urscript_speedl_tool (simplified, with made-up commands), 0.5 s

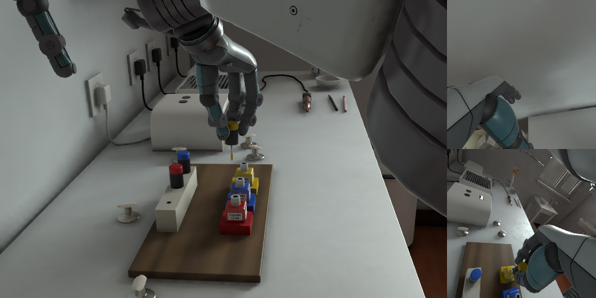R -2 266 810, 1 100 2, 67 -2 74, 12, tips 21 42 153, 34 74 154, 9 76 154. L -243 99 523, 0 100 0, 97 0 23, 119, tips 22 14 152, 30 -130 154, 6 -130 154. Camera 408, -2 35 93, 100 4 0

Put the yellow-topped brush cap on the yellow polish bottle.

right: speedl(in_tool([-0.006, 0.042, 0.012, 0.00, 0.01, -0.18]), a=5)
right: rq_move(255)
right: set_thumb([0.000, 0.000, 0.000])
right: set_index([0.000, 0.000, 0.000])
right: set_middle([0.000, 0.000, 0.000])
left: speedl(in_tool([0.000, 0.000, 0.000, 0.00, 0.00, 0.00]), a=5)
left: rq_move(0)
left: set_thumb([0.000, 0.000, 0.000])
left: set_index([0.000, 0.000, 0.000])
left: set_middle([0.000, 0.000, 0.000])
